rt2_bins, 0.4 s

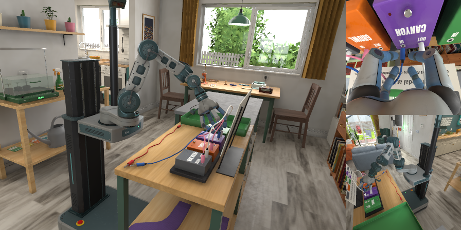R 655 96 129, 62 -11 -78, 67 60 44, 42, tips 0 -31 157, 30 0 157, 0 30 157, -30 0 157. Base. Camera 899 -949 517, -41 86 -31, 89 45 6

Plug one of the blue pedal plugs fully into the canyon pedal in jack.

0 128 128 130 129 130 127 188 128 128 128 128 128 128 128 128 128 128 128 128 128 128 128
